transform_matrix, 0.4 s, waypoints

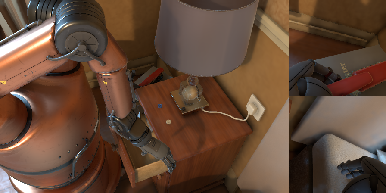R 428 27 731, 0 0 -100, 100 0 0, 81, tips 13 -10 103, 18 89 104, 3 90 105, -11 90 102. L 130 561 371, 62 59 -52, 77 -32 55, 8, tips 13 -26 103, 17 -53 105, 4 -41 103, -10 -44 102. Camera 552 -374 1550, -25 58 -77, 92 40 0
right matrix: 0.000 1.000 -0.001 0.428 1.000 0.000 -0.001 0.027 -0.001 -0.001 -1.000 0.731; gripper: 0.081; thumb: 0.013 -0.010 0.103; index: 0.018 0.089 0.104; middle: 0.003 0.090 0.105; ring: -0.011 0.090 0.102
left matrix: -0.163 0.769 0.618 0.130 0.741 -0.318 0.591 0.561 0.651 0.554 -0.518 0.371; gripper: 0.008; thumb: 0.013 -0.026 0.103; index: 0.017 -0.053 0.105; middle: 0.004 -0.041 0.103; ring: -0.010 -0.044 0.102

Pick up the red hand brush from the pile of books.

right matrix: 0.000 1.000 0.000 0.428 1.000 0.000 -0.001 0.027 -0.001 0.000 -1.000 0.732
left matrix: 0.003 0.687 0.726 0.118 0.730 -0.498 0.468 0.550 0.684 0.529 -0.503 0.459; gripper: 0.000; thumb: 0.014 -0.041 0.098; index: 0.016 -0.036 0.099; middle: 0.004 -0.038 0.102; ring: -0.010 -0.042 0.102
